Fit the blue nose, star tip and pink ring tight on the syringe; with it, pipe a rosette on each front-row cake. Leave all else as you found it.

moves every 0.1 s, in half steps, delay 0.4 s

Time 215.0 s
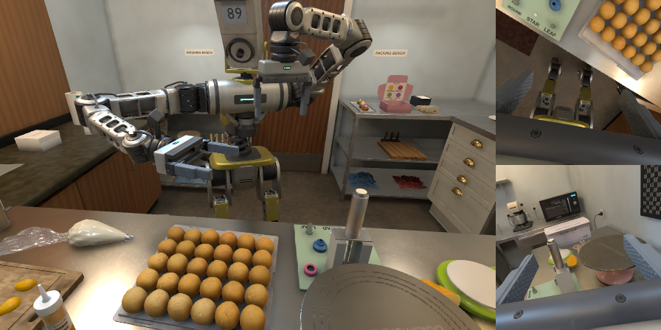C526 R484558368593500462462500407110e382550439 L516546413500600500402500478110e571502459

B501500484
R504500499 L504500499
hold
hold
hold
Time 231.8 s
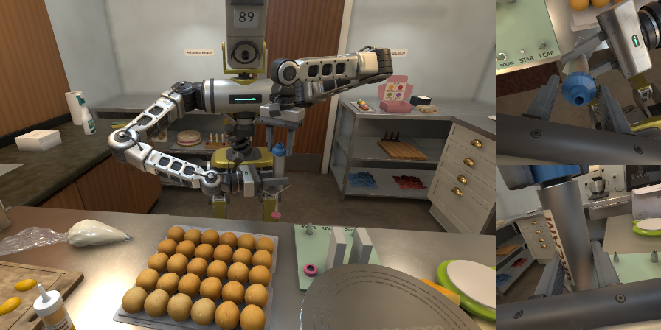C526 R523595421599500516516500401033e403575433 L518575421500600500415500553048e585519447

L500500500500394500500
L500498502500394500500
L500500500500394500500e489472513
L500500500500394500500
L500500500500394500500
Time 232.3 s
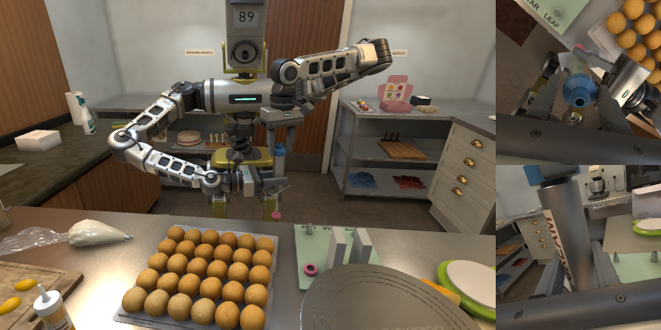C526 R523595421599500516516500401033e403575433 L518575420500600500409500459048e584513450

L500500500500394500500e485470517
L500500500500394500500
L500498500500392500500
L500500500500394500500e477468518
L500500500500394498500
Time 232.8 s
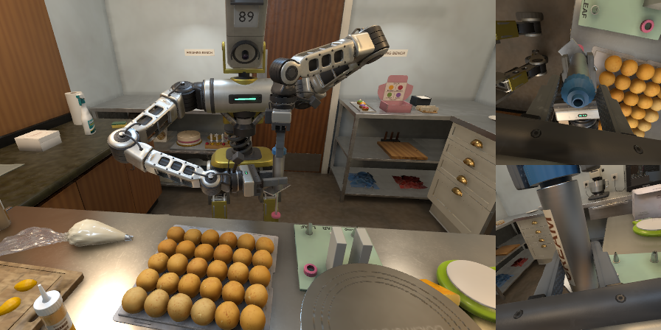C526 R523595421599500516516500401033e403575433 L518575420500600500495500400048e581506453

L500500500500394498500
L500500500498394500500e487486511
L500498500498394500500e500500502
L500500500500394500500e504504498
L500500500500394500500e500500500
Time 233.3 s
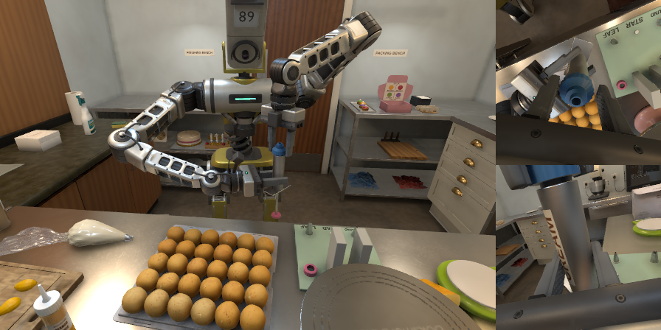C526 R523595421599500516516500401033e403575433 L518575420500600500581500442048e575497458

L500500500500394500500e498498502
L500500500500394500500e502500500
L500500500500394500500e498498502
L500500500500394500500e496494504
L500500500500396500500
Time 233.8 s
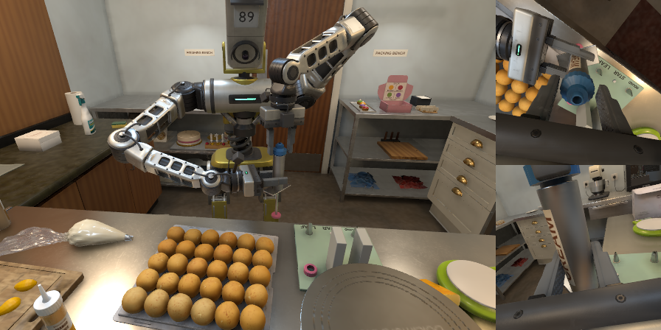C526 R523595421599500516516500401033e403575433 L518575420500600500596500527048e574495459

L500500502500416500500
L500500502500440500500
L500500500500464500500
L500500500500484500460
L500500500500494500460
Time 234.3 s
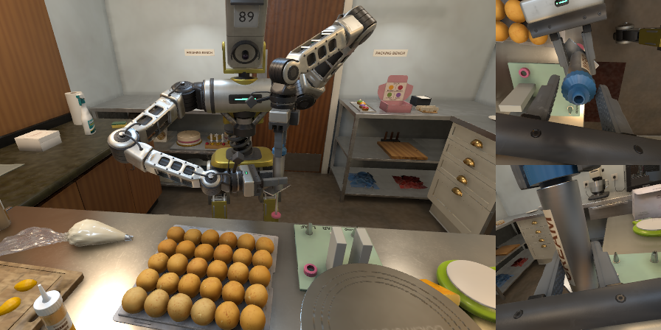C526 R523595421599500516516500401033e403575433 L518575420500600500520500598048e572494461

L500500500500498500461
hold
hold
hold
hold
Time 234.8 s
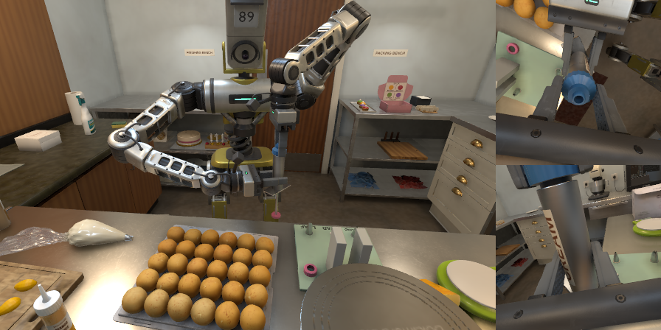C526 R523595421599500516516500401033e403575433 L518575421500600500488500599039e569491463

L500500500500528500500
L500500500500560500500
L500500500500582500500
L500500500500596500500
L500500500500602500500
L500500500500602500500
L500500500500602500500
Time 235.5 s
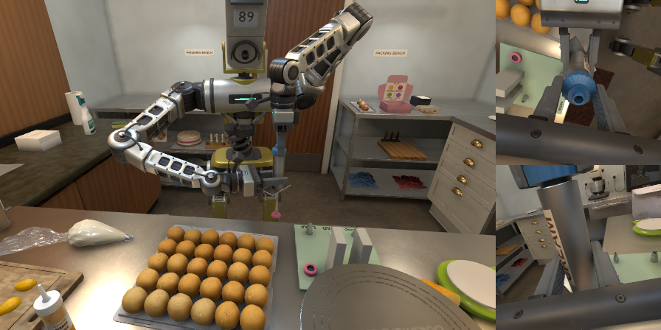C526 R523595421599500516516500401033e403575433 L518575420500600500510500600039e571493461

L500500502500602500500
L500500502500602500500e515526485
L500500502500604500500
L502500500500604500500
L502500500500602498500
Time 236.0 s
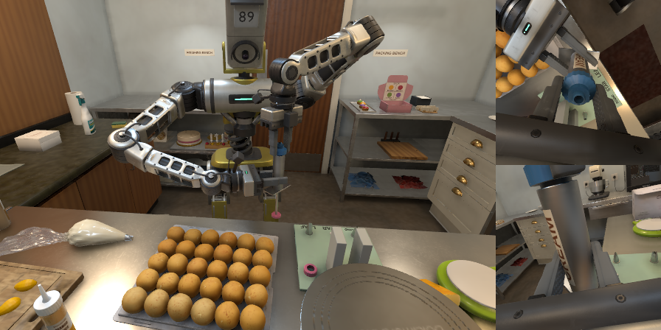C526 R523595421599500516516500401033e403575433 L518575420500600500586500551039e578501456

L502500500500602498500e507522488
L502500502500602498500
L502500502500602498500
L502500500500604498500e507522488
L502500500500604498500
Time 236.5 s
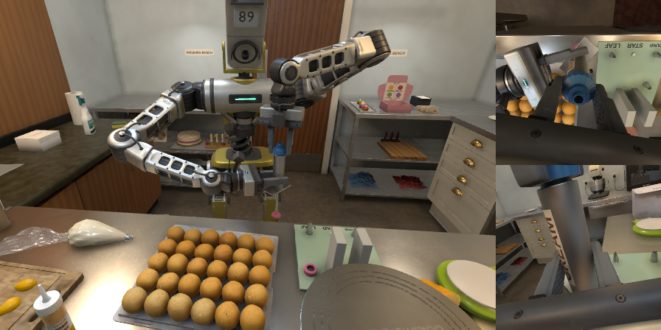C526 R524595421599501516516500401033e403574432 L518575420500600500591500459039e583509451

L502500500500602500500
L502500500500602500500e505518492
L502500500500602498500
L502500500500604498500
L502500498500604500500
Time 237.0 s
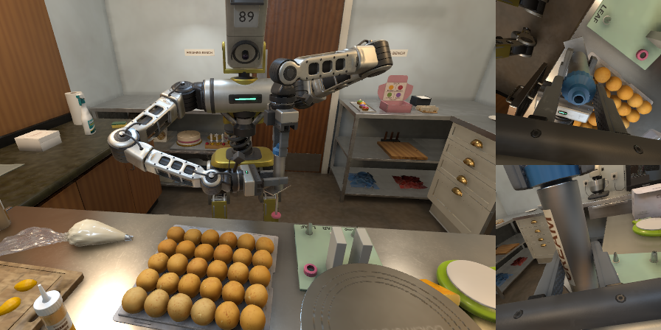C526 R524595421599501516516500401033e403574432 L518575420500600500527500404039e585516448

L502500498500602500500e502516494
L502500500498602498500
L500500500498602498500
L502500498500602500500
L502500498500604500500e500516494
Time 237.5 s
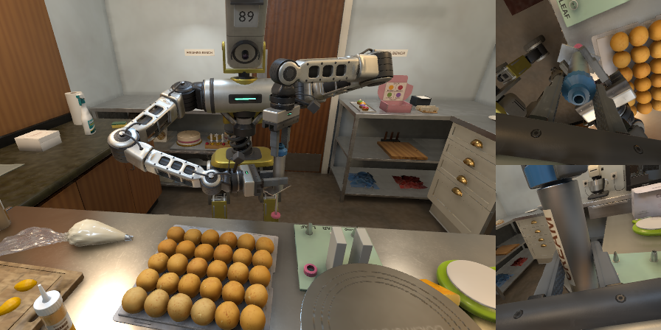C526 R524595421599501516516501401033e403574432 L518576421499600500429500430039e586522446

L500500498500600500500
L500500500498584498500
L500500500498564500500
L500500500500540500500
L500500498500520500510
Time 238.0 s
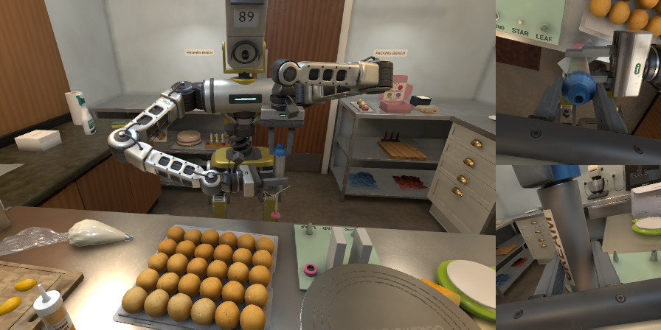C526 R523595421599501516516501401033e403574432 L518576421499600500402499518039e587527444

L500498498500508500509
L500500500
hold
L500500502500494500500
L498500500500472500500e498486504
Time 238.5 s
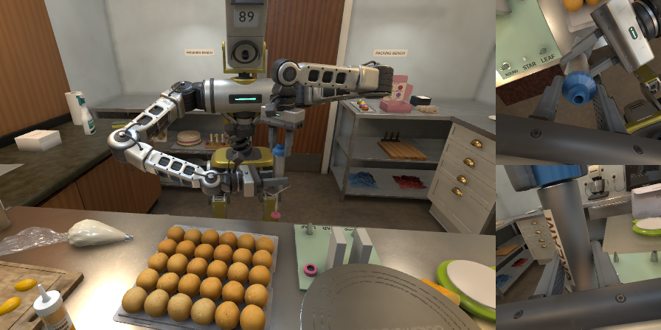C526 R523595421599500516516501401033e403575433 L518576420500600500424500565044e587530443

L498500500500444500500
L498500500500418500500
L498500500500402500500
L500500500500394500500
L500500500500392500500e497476508
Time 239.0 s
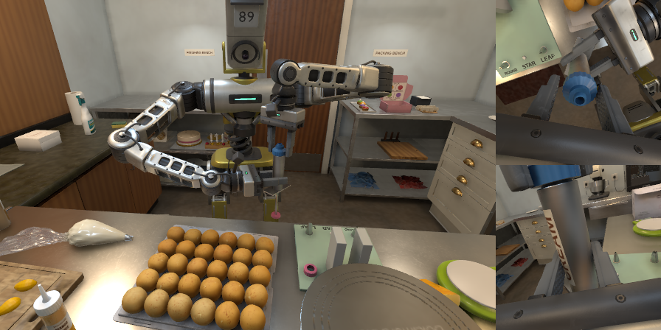C526 R523595421599500516516500401033e403575433 L518576420500600500422500562048e586529443

L500498500500394500500
L500498500500394500500
L500500500500394500500e495480508
L500500500500394500500
L498500502500394500500
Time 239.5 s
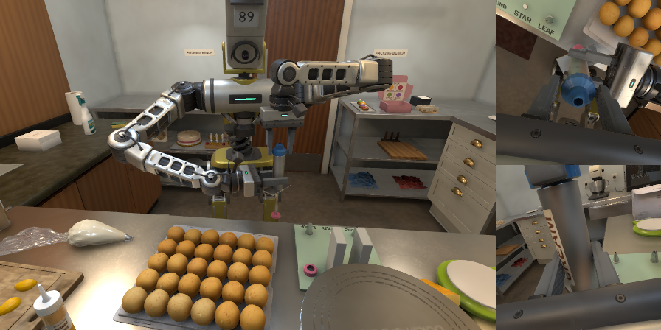C526 R523595421599500516516500401033e403575433 L518576420500600500404500473048e586524445

L500500502500394500500e495476510
L500500500500394500500
L500500500500394500500
L500500500500394500500e493474514
L500500500500394500500
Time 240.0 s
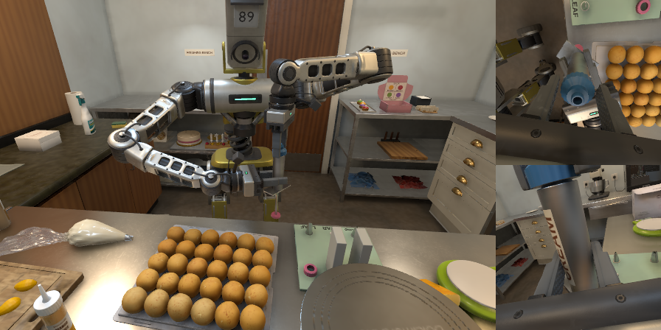C526 R523595421599500516516500401033e403575433 L518576420500600500470500405048e585519447

L500500500500394500500
L500500500500394500500
L500500500500394500500e489470515
L500498500500394500500
L500498500500394500500
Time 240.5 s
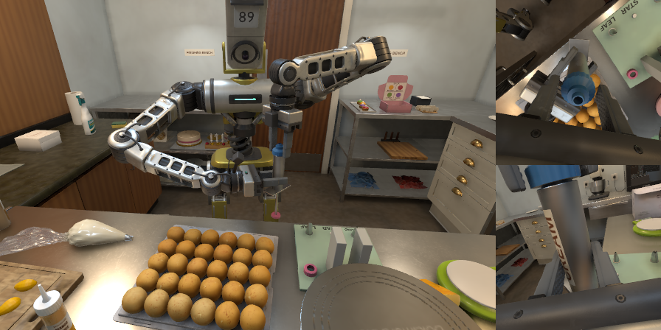C526 R523595421599500516516500401033e403575433 L518576420500600500564500423048e583512450

L500500500500394500500
L500500500500394498500e479468518
L500500500500394498500
L498500500500394500500
L500500500500394500500
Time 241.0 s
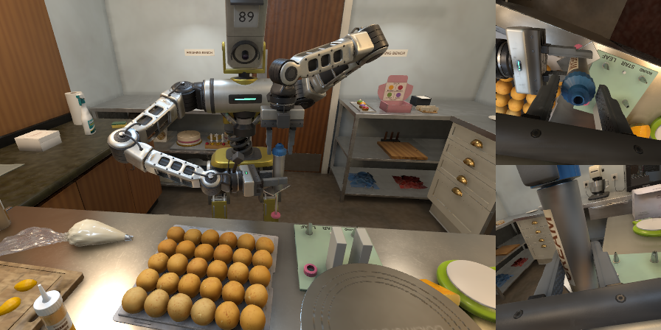C526 R523595421599500516516500401033e403575433 L518576420500600500599500512048e580505453

L500500500500394500500
L500500500500396500500
L500500500500416500500e472470520
L500500500500440500500
L500500502500464500500
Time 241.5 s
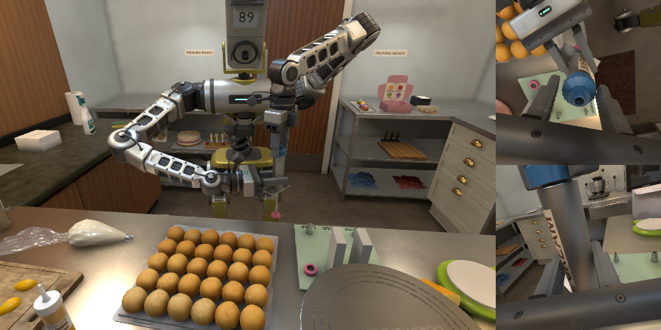C526 R523595421599500516516500401033e403575433 L518576420500600500543500590048e575497458

L500500502500484500460
L500498500500494500460
L500500500500498500460
L500500500500500500490
L500500500500500500490
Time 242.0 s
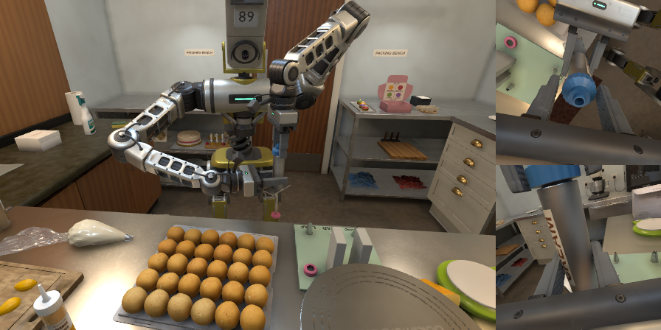C526 R523595421599500516516500401033e403575433 L518576420500600500476500597048e568491462

L500500500500500500490
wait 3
L500500500500530500500
L500500500500560500500
L500500500500582500500
L500500500500596500500
L500500500500602500500
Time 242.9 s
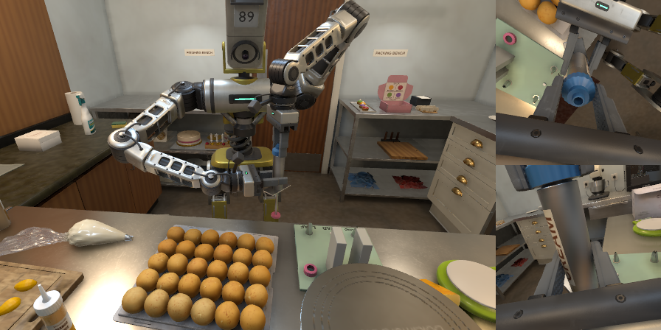C526 R523595421599500516516500401033e403575433 L518576420500600500474500596038e568491463

L500500500500602500500
L500500500500602500500
L500502500500602500500
L500500498500602500500e517526487
L500500500500602500500
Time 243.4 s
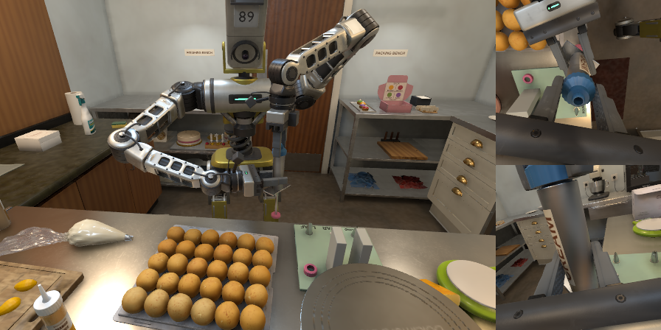C526 R523595421599500516516500401033e403575433 L518576420500600500548500588038e575497458

L500500500500602500500
L500500500500604500500
L500500498500604500500e511522489
L500500500500602500500
L500500500500602500500
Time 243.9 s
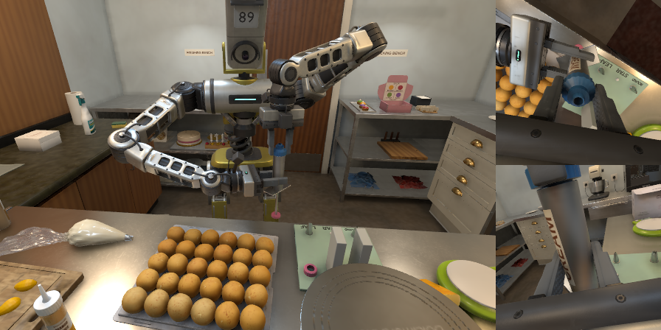C526 R523595421599500516516500401033e403575433 L518576420500600500598500520038e580505453

L500500500500602500500
L500500500500602500500e509520491
L500500500500604500500
L500500500500604500500
L500502500500602500500e505520492
